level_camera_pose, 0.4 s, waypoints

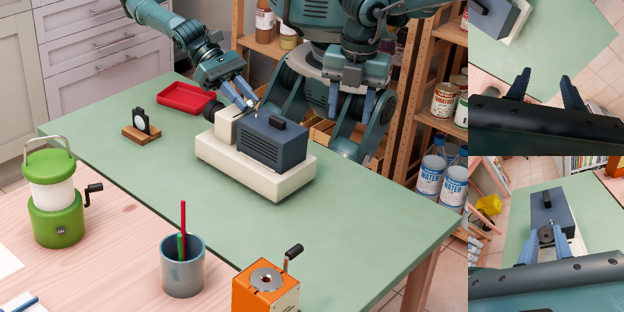R 48 701 1233, 64 45 -62, -70 -1 -72, 25. L 227 610 1038, 0 100 0, 94 0 -34, 50. Base. Camera 854, 1 56 83, 100 -3 0
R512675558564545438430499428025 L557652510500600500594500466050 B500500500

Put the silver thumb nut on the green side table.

R507672586555577467450499413014 L545657521499600499600501508050
